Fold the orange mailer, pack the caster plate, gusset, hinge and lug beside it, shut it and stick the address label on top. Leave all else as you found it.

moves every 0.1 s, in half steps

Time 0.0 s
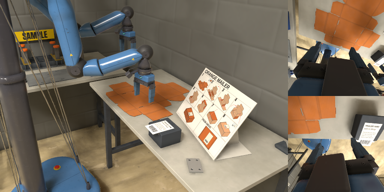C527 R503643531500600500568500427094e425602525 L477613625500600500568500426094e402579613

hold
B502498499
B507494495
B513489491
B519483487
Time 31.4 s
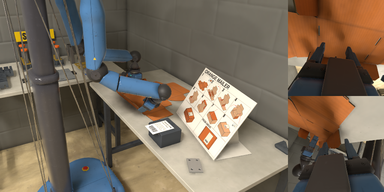C527 R501667555459567562461549422055e450602514 L488675615500600500555500416070e410601606

R487522518 L500534500
R484526525 L498542501
R488522527 L498542501
R506500540 L498528501
R529478557
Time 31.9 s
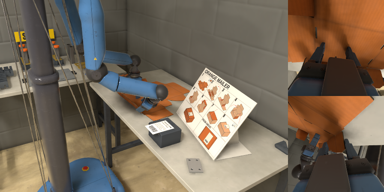C527 R500670564459567562462549422055e450602514 L489681615501600500555500416070e413600607

R540474560
R533480552
R521486550
R509488554
R497492557
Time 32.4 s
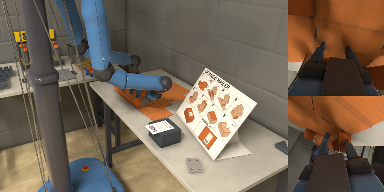C527 R504665579459567562462549422055e457602516 L489681615500600500555500416070e413600607

R485494556
R476498552
R468506545
R462512534
R461514524
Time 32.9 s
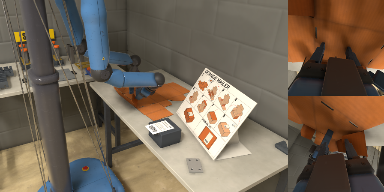C527 R495666590459567562462549422055e455602515 L489681615500600500555500416070e413600607

R466516514
R474516507
R486512503
R499504503
R523492496
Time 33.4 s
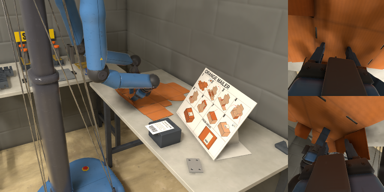C527 R490669591459567562462549422055e452602514 L489681615500600500555500416070e413600607

R545482491
R553478476
R546476459
R519462455
R498446458497498499500
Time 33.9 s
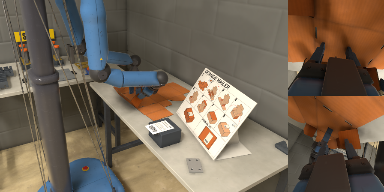C527 R499659581459567562462549422055e453602515 L489681615500600500555500416070e413600607

R528458464489480483500
R578482476478460464500
R602510499473450455500
R603532521472448454500
R597544536472448454500
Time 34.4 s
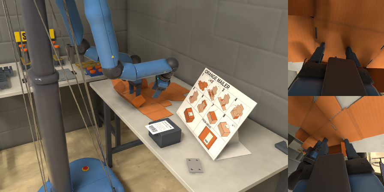C527 R520660580469590531512536408055e467601522 L489681615500600500555500416070e412600607

R591554541474448453500
R581568540474450453500
R571576534475452454500
R544552522484468470500
R516520509
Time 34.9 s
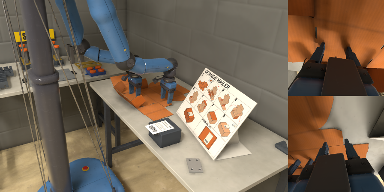C527 R537674588495600506555508417055e480596536 L489681615500600500555500416070e413600607

hold
hold
R503502501500500500500
hold
R504510503
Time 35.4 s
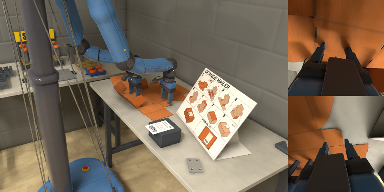C527 R537675588496600506555507417055e479596536 L489681615500600500555500416070e413600607

R505522502
R506530503
R506532503
R503526505
R499514510
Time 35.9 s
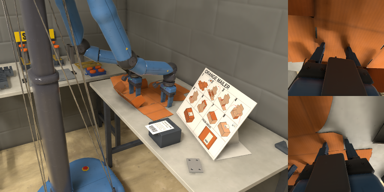C527 R537681588496600505555507417055e482594538 L489681615500600500555500416070e413600607

R498504513
R499504510500500500500
R501502506
R501494506
R501486506
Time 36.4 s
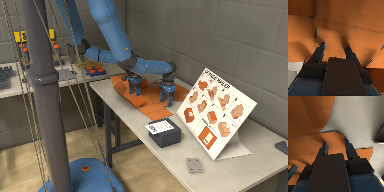C527 R537680589497600505555506417055e481594538 L489681615500600500555500416070e413600607

R499480507
R499476510
R496476514
R493474517
R493474520
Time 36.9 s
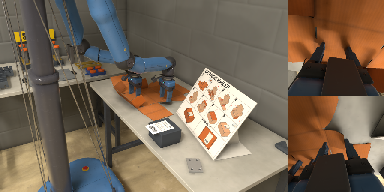C527 R535672591497600505555506417056e479595537 L489681615500600500555500416070e413600607

R490476524
R488480525
R487482526
R488484527
R497486511511504508500
